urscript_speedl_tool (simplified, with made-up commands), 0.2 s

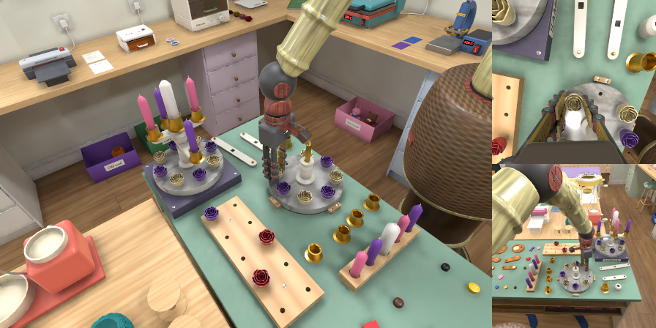R 46 585 566, 0 100 0, 64 0 77, 34. Camera 639, -5 70 71, 100 7 0

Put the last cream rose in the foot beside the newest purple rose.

speedl(in_tool([0.003, 0.000, -0.005, 0.00, 0.00, 0.00]), a=5)
rq_move(168)
